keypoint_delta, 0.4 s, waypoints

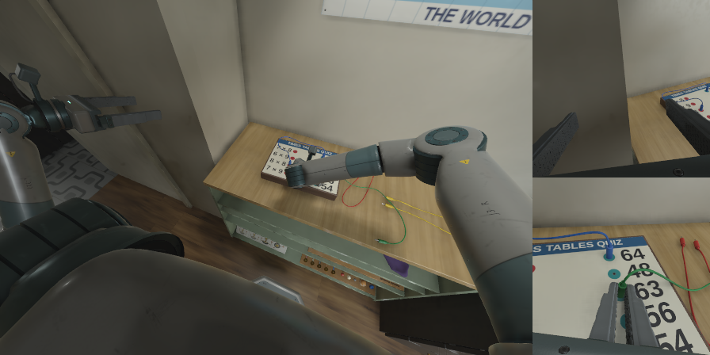R 235 604 501, 53 60 60, 75 0 -66, 11. L -366 298 483, 57 36 74, 80 -4 -59, 128. Base. Camera 1471, 0 80 60, 100 0 0

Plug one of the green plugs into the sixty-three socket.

R500499501491502506509502490 L501500500 B500500500
